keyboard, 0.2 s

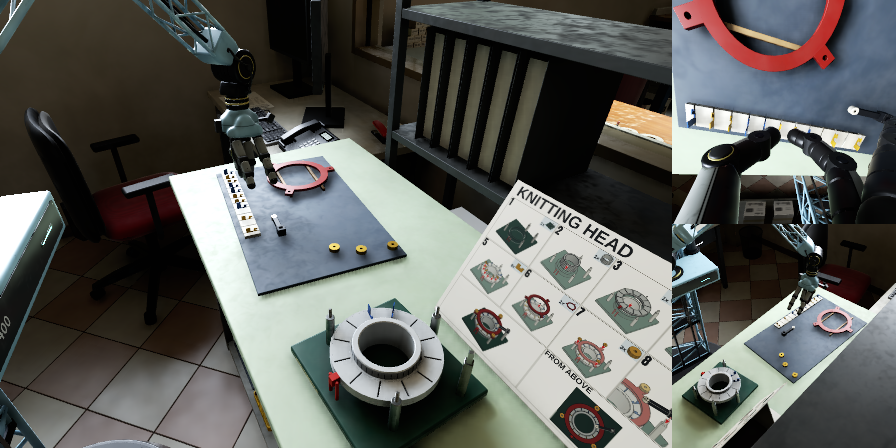R -253 542 1036, 0 99 -12, 54 -10 -83, 8, tips 0 -17 176, 30 125 157, 0 15 178, -30 124 157. Base. Camera 632, 0 57 82, 100 0 0

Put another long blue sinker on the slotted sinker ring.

> a32 f5 w44 e4
